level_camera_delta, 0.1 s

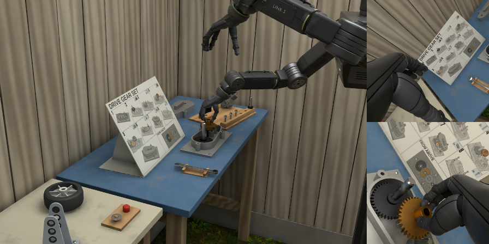R 126 674 1737, -2 100 1, -100 -2 -5, 15, tips 12 26 104, 20 53 105, 5 54 105, -8 36 47, -18 35 42. L 127 278 1314, 0 100 0, 79 0 -61, 81, tips 13 10 103, 18 -89 104, 3 -90 105, -11 -90 102, -24 -88 86. Base. Camera 782, 1 37 93, 100 -2 0

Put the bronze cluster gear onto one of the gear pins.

R501518500500500500485t503517494i498490496m500492496r500500500l500500500 L500500500
